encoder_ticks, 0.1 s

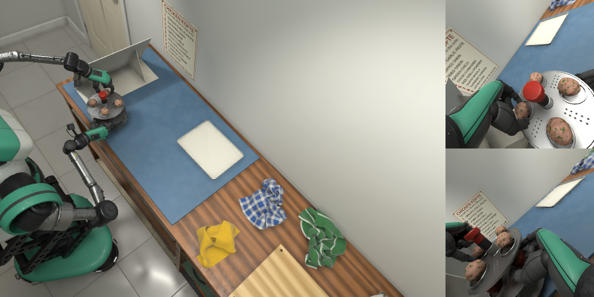R joints 48 16 -72 120 -29 -81 147, 490 112 104, 64 73 -25, 75 -66 0, 29, tips 15 16 124, 15 78 126, 7 43 74, -10 40 66, -22 39 59. L joints 136 58 -119 103 99 -53 16, 565 201 163, 0 0 -100, -89 46 0, 20, tips 15 -21 124, 15 -70 126, 6 -43 70, -10 -41 62, -22 -40 56. Torso joints 206. Base. Camera 226 -820 1354, 42 31 -85, 74 -65 13
2593,2235,1229,3413,1715,1129,3723,29,15,16,124,15,78,126,7,43,74,-10,40,66,-22,39,59,3601,2703,693,3221,3177,1448,2230,20,15,-21,124,15,-70,126,6,-43,70,-10,-41,62,-22,-40,56,206,0,0,2048

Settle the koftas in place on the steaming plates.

2593,2235,1229,3413,1715,1130,3723,26,15,19,124,15,74,126,7,43,74,-10,40,66,-21,39,59,3600,2702,693,3220,3176,1448,2231,6,15,-25,124,15,-67,126,6,-43,70,-10,-41,62,-21,-40,56,206,0,0,2048
